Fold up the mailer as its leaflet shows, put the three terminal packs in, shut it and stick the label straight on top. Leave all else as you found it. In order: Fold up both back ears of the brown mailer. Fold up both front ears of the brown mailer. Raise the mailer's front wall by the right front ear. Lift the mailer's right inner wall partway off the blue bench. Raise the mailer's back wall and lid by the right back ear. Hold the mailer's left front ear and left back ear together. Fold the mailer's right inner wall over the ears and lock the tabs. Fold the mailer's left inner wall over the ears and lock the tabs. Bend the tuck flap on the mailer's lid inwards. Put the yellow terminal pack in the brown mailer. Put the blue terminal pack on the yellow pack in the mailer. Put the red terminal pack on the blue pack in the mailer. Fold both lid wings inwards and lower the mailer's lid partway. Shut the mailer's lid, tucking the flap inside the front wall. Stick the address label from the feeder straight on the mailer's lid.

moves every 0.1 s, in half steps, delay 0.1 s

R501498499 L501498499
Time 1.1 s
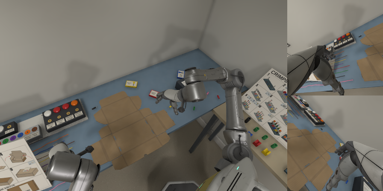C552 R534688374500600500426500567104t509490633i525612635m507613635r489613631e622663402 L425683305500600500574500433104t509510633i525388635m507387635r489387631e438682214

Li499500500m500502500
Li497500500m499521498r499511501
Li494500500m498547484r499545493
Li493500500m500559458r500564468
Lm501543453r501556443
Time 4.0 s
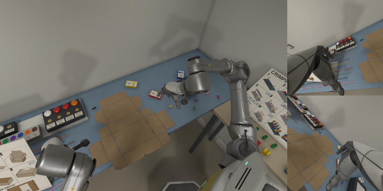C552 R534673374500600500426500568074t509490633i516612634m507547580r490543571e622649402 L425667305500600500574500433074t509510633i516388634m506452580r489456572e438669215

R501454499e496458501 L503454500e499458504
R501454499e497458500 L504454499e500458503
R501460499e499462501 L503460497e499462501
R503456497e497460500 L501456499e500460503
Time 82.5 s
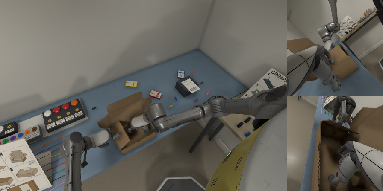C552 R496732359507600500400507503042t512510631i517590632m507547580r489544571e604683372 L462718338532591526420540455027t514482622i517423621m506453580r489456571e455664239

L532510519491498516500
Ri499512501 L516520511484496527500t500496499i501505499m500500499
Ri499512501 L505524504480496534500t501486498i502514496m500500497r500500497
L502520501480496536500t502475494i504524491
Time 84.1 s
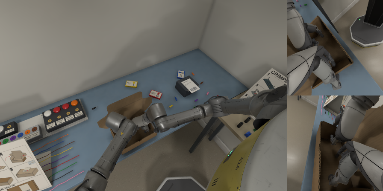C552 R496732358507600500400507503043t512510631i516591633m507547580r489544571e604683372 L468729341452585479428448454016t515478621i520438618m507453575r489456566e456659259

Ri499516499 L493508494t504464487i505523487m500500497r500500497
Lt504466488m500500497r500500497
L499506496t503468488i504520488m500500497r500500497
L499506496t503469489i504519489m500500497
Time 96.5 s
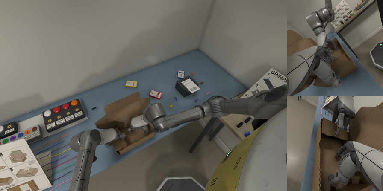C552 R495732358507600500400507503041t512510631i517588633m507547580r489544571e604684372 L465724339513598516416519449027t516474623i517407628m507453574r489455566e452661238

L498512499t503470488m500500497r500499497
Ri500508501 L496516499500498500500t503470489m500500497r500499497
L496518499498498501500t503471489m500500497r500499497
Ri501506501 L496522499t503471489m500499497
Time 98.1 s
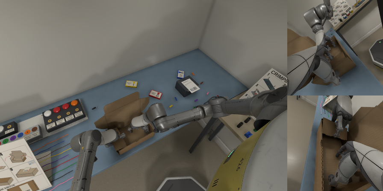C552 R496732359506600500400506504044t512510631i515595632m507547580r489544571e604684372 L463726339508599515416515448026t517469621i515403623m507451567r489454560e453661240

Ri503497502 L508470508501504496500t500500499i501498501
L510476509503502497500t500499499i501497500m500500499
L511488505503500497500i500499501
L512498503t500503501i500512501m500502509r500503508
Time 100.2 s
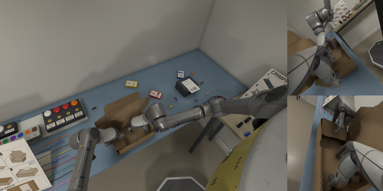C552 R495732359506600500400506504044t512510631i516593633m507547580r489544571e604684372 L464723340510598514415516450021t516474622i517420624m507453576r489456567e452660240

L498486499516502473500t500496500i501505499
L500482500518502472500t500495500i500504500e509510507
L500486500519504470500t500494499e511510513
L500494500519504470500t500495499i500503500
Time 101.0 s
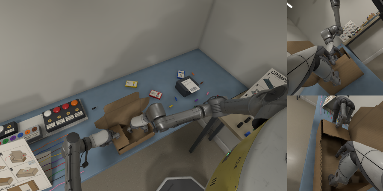C552 R495732359507600500400507504043t512510631i516592633m507547580r489544571e604684372 L464719340541586532424551459012t517469621i518430622m507453576r489456567e456664241

L504508501495500509500i500503500
L506516502489498518500t500497500
L508520502486498521500t500497500
L508522502488498521500t500496500i500503500
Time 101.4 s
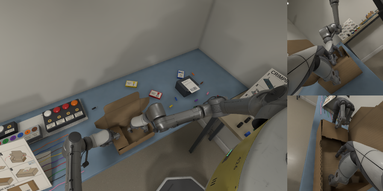C552 R495732359507600500400507504043t512510631i516592633m507547580r489544571e604684372 L463720340538588530423548458009t517468621i518431622m507453576r489456568e455664241

Ri503494501 L506522502489498518500r500500499
L506524502492500514500t500496499m500500499
L504526501493500510500t500496499
L504532501493500509500t500496499m500501501r500500499
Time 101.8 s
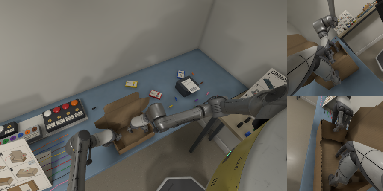C552 R495732359507600500400507504043t512510631i516593633m507547580r489544571e604683372 L464724340524594523417532454009t517468622i518432623m507452574r489456568e454662241

L504536499494498507500m500501502r500500498
L504538499494498507500t500494499i500502499m500502502r500499498
Ri503492501 L502536499495500505500i500503499m500501502r500499497
Lt501492499m500501502r500499497
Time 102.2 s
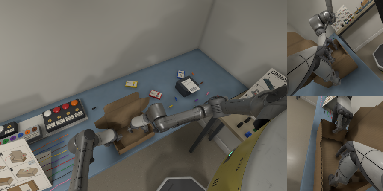C552 R496732359507600500400507504044t512510631i516593633m507547580r489544571e604683372 L464725341518596520416526452011t516469621i518433622m507450568r489456566e454662241

Ri504491501 L501534496t501490498i501503499
Lt501489498i501504499r500499498
Lt501488498m500502503r500499498
Ri503490501 L503534497494500500500t501488497i501505498m500502502
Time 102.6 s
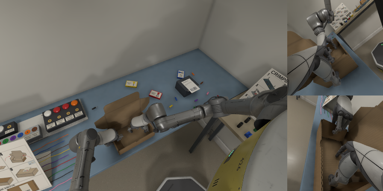C552 R496732359506600500400506504044t512510631i516593633m507547580r489544571e603683372 L464726341515597519415522452012t516470622i519434622m507450566r489455563e454662241

L505534497489498509500t501488497
L505536497487498515500t501488498i500503499m500501502r500500499
L505536497487498515500t501488498e499496510
Ri503490500 L505536497489498509500t501489498
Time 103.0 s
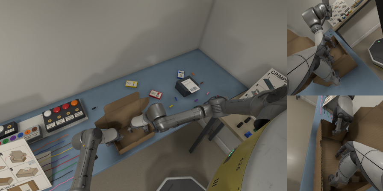C552 R495732359506600500400506504044t512510631i516593633m507547580r489544571e603684372 L464726341506599514414512450009t516470621i519437620m507451564r489454561e453660242

L504534495492500506500t501491499i500499501
Lt501492499i500498501
Ri503490501 L504532495497500497500t500494500i499497502
Ri503490501 Lt500495500i499497501m500500506
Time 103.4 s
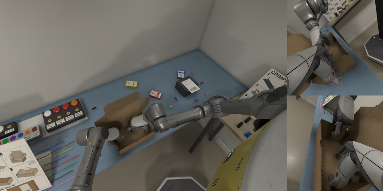C552 R495732359506600500400506504043t512510631i516592632m507547580r489544571e603683372 L464727341498600509414502449009t516469621i519437621m507451563r489454560e451659243

Lm500500507r500500501
Li500498500r500500502
Ri503489501 L502528494t501493499i500499500m500500508
Lt501490499i501503499
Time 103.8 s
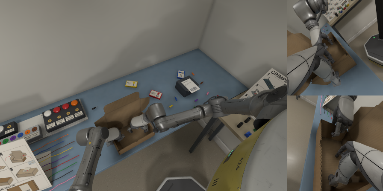C552 R495732359507600500400507504043t512510631i516592633m507547580r489544571e603683372 L464728341498600508414502449011t516470622i519434622m507452563r489454561e452659243

Lt501487497i501507497m500500507
Ri503489500 Lt501485496i501509496m500500506r500500499
Lt501486497i501506498m500500505r500500498
Lt501488498i500502500
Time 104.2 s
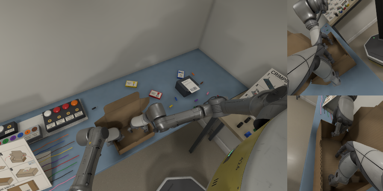C552 R495732359506600500400506504043t512510631i516592633m507547580r489544571e603683372 L464728341498600508414502449009t516470622i519437621m507451563r489454562e452659243

Lt501488498
Lt501488498
L502520494t501491499i500498501m500500504
L500510492t500493499i499496501
L500502492499498498500t500494499i499495501m500500505r500500501
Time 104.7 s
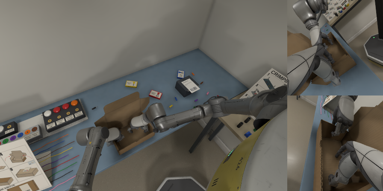C552 R495732359507600500400507504043t512510631i517591632m507547580r489544571e603683372 L464728341497600508414502449009t516470622i519438621m507451564r489454560e452659243

Ri502491501 L500494494498498501500t500496499i499496501m500501506r500500502
L502492494494496507500t501489497i501506498m500502507r500501503
Ri501493501 L501496496493494509500t502480493i504517491
L501502496493492510500t502473489i505525485m500500502r500500501
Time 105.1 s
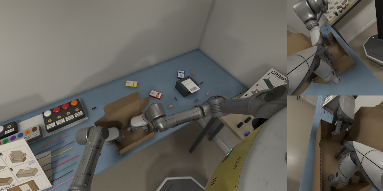C552 R495732359507600500400507504042t512510631i517590632m507547580r489544571e604683372 L463726340496600506414499448008t517467622i518433622m507452568r489454562e451658242

Ri501494501 L499504496492494512500t502474488i503519488r500499499
L497506495493498510500t503470486i502516492m500501500r500499498
L497506495496500507500t503470485i502517491m500501499
Ri501494501 Lt503470485r500500498
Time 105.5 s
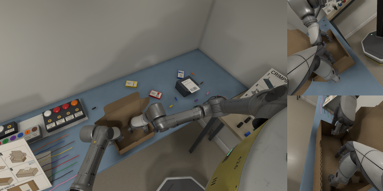C552 R495732359507600500400507504042t512510631i517590633m507547580r489544571e604683372 L463726340488599501417491446000t517463622i521443618m507451569r489454563e450657243

Lt503471485m500500499
Lt503471485i503519490
Ri501495501 L497508495t503471485
L497508495498498501500t503471485
Lt503471485
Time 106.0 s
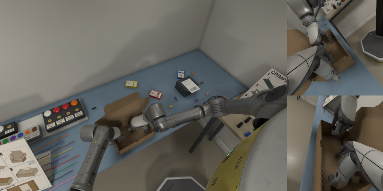C552 R495732359507600500400507503043t512510631i516591633m507547580r489544571e604683372 L463726340487599500417489446000t518462622i521442619m507451568r489454560e450657243

Lt503471484
Lt503471484i503518490
Ri502496501 L497506495504500495500t502475488i502514494
L498504493511500482500t502479490i501511496
Ri501496501 L498508493514500481500t502481492i501508498
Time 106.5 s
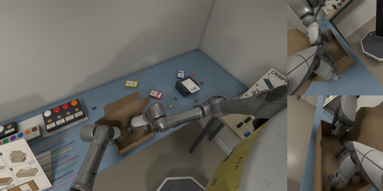C552 R495732359507600500400507503043t512510631i516591633m507547580r489544571e604683372 L463726340487599500417489446000t518462622i521442619m507451568r489454560e450657243

L500518494510498486500t501483493i501507498
Ri501497501 L502528494t501485493i501506498
L501536496498500501500t501486495i501507497
L501542496493500504500t501486495i501506497
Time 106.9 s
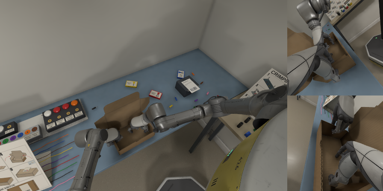C552 R495732359507600500400507503043t512510631i516591633m507547580r489544571e604683372 L463726340498600508416503445000t518462622i520442620m507450567r489454560e451658240

L502546494492498506500t501486496i501505498
L500546494t501486496i501504499
L498544493496500499500t501486496
Lt501486497
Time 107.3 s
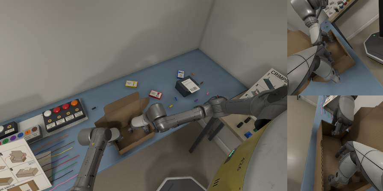C552 R496732359507600500400507503043t512510631i516592633m507547580r489544571e603683372 L463727340492600505416496445001t517465621i520444619m507451564r489454560e451658242

L498540491t501486497i500502499
Ri502495500 Lt501486497m500500503
Lt501493499i500501500m500500502
Lt500500499i501500500m500500501
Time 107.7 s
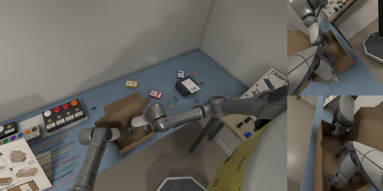C552 R496732359507600500400507503043t512510631i516592632m507547580r489544571e603683372 L463728340492600505416496446001t517465621i520444619m507451563r489454560e451658243

L496528491t500501500i500499500
L494508490500500494500i500498500
L493490490502500492500t500499500m500500502
Ri501495502 L494474492504500493500t500501500i499496501m500501502r500500501
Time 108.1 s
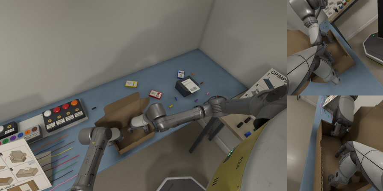C552 R495732359507600500400507503043t512510631i517591632m507547580r489544571e603683372 L463728340493600504416496446005t517468621i521443619m507451563r489454560e451658243

L497444495t499505500i499492501m500502503r500501502
Ri501497502 L501412498503498497500t499505501i498488502m500501506r500501505
Ri501498502 L503402503504490495500i497487503m500501511r500501506
Ri501498501 L506410510505476489500t500501501i498492503m500501508r500501506
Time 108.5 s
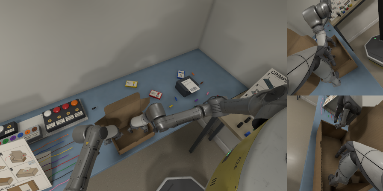C552 R495732359507600500400507503042t512510631i516590633m507547580r489544571e604683372 L463714339496600507417500445013t516472621i519432621m507453568r489455564e448654239

Ri501498501 L504424514509462484500t500499500i499498501m500500507r500501505
Ri501498501 L504438516512454480500t500499500m500500506r500501504e500502465
L506446516512452480500r500501503
Ri501499501 L505446518512452480500
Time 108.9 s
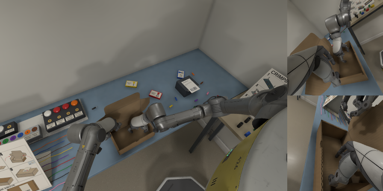C552 R495732359507600500400507503042t512510631i516590633m507547580r489544571e604683372 L464700342503599512432511428015t516472622i518427623m507453577r489456570e446652233

L505448518512452480500
L505448518512452480500
Ri501499501 L508448517513452483500
Ri501500501 L510448517513452483500
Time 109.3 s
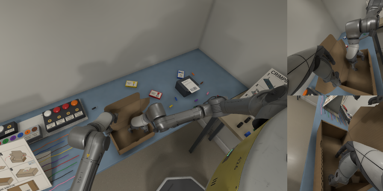C552 R495732359507600500400507503043t512510631i516591633m507547580r489544571e604683372 L465687346512596524468526409015t516471622i518427623m507453580r489457571e449656226

L510450517511452482500
L509448519511452482500
L507448519513452483500
L507448519513452483500
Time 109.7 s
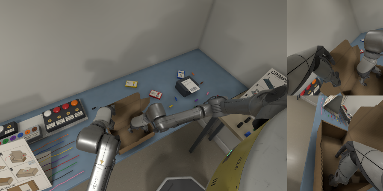C552 R495732359507600500400507503043t512510631i516591633m507547580r489544571e604683372 L466677350514593534499535406015t516471622i518427623m507453580r489457571e458667226

Ri501500501 L506448522511452482500
L503448528511452482500
Ri501501501 L490460543508462486500
L474476563506476493500
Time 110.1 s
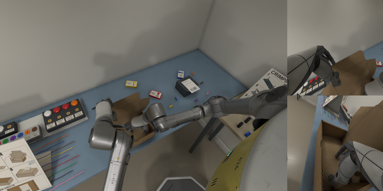C552 R495732359507600500400507503043t512510631i516591633m507547580r489544571e604683372 L467665356512587548539540417015t516471622i518427623m507453580r489457571e470679235

L471490560502488499500
L482498536
L492500514500498500500
Ri501501501
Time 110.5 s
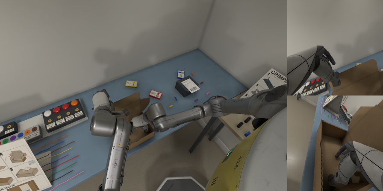C552 R495732359507600500400507503043t512510631i516591633m507547580r489544571e604683372 L462662366510586550547541421015t516471622i518427623m507453580r489457571e472679247

hold
Ri501501501 L502500501
hold
L502508499
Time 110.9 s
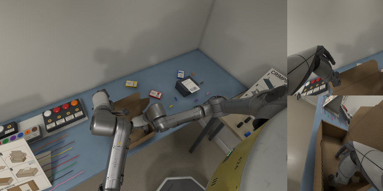C552 R496732359507600500400507503043t512510631i516592632m507547580r489544571e604683372 L462662366510586550547541422015t516471622i518427623m507453580r489457571e472679248

L504520493t500501500
L504532493t500497500i500503500
Ri501501502 L501540496t501496500i501504500
L501536498i501504500
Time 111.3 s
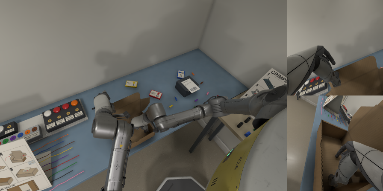C552 R496732359507600500400507503043t512510631i516592632m507547580r489544571e604683372 L463667365509586550547541422013t516471622i518428623m507453580r489457571e474681246

L500522500t501496500i501505500
Ri501502501 L500510500t500496500i500504500
L500506500i500504500
L501506498t500496500i500505500
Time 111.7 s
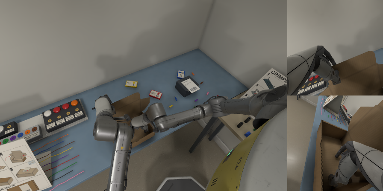C552 R496732359507600500400507503043t512510631i516591633m507547580r489544571e604683372 L463672365510586550547541422006t517466622i519434624m507453580r489457571e476683244

L501506498t500496500
L512510480509500505500i500505500
L528514454521500512500t501496500i501505500m500500501
L536518439531500517500t501496501i500501500
